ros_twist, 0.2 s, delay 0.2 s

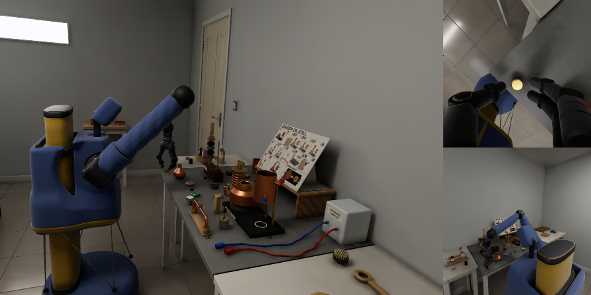R 473 163 46, -1 0 -100, 72 -69 0, 43, tips 0 -34 176, 15 32 178, -15 32 178. Base. Camera 150 -1737 656, 34 91 -23, 94 -33 7

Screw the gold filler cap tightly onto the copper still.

twist: {linear: {x: -0.008, y: -0.001, z: -0.020}, angular: {x: 0.00, y: 0.00, z: 0.00}}
gripper: {position: 0.044}
thumb: {thumb_x: 0.000, thumb_y: 0.000, thumb_z: 0.000}
index: {index_x: 0.000, index_y: 0.000, index_z: 0.000}
middle: {middle_x: 0.000, middle_y: 0.000, middle_z: 0.000}
cmd_vel: {linear: {x: 0.000, y: 0.000}, angular: {z: 0.00}}
